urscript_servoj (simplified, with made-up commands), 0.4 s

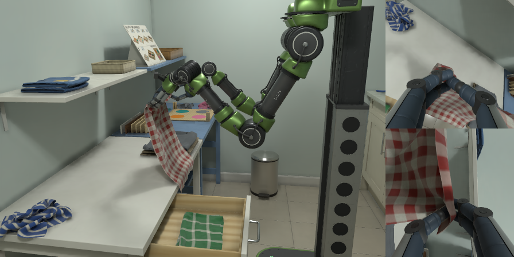R joints -7 17 119 9 -98 -10, 681 -99 1159, 92 35 -19, 18 7 98, 0, tips 0 -2 145, 12 4 147, -12 4 147. L joints -4 22 118 33 -76 117, 684 131 1161, 69 0 -72, 33 -89 32, 0, tips 0 3 145, 12 -3 146, -12 -4 147. Torso joints 658. Base. Camera 210 1484 1451, 21 -94 -28, -98 -21 -3
right: servoj([-0.1185, 0.2926, 2.0853, 0.1540, -1.7081, -0.1756])
right: rq_move(255)
right: set_thumb([0.000, -0.002, 0.145])
right: set_index([0.012, 0.004, 0.147])
right: set_middle([-0.012, 0.004, 0.147])
left: servoj([-0.0618, 0.3754, 2.0620, 0.5722, -1.3272, 2.0504])
left: rq_move(255)
left: set_thumb([0.000, 0.003, 0.145])
left: set_index([0.012, -0.003, 0.146])
left: set_middle([-0.012, -0.004, 0.147])
set_torso([0.658])
set_base([0.000, 0.000, 0.0000])

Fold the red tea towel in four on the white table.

right: servoj([-0.1203, 0.3433, 1.9135, 0.1294, -1.6312, -0.1759])
right: set_thumb([0.000, 0.023, 0.129])
right: set_index([0.012, -0.016, 0.136])
right: set_middle([-0.012, -0.018, 0.135])
left: servoj([-0.0566, 0.3908, 1.8985, 0.6056, -1.2009, 1.9593])
left: set_thumb([0.000, -0.022, 0.128])
left: set_index([0.012, 0.017, 0.135])
left: set_middle([-0.012, 0.016, 0.136])
set_base([0.000, 0.000, -0.0002])
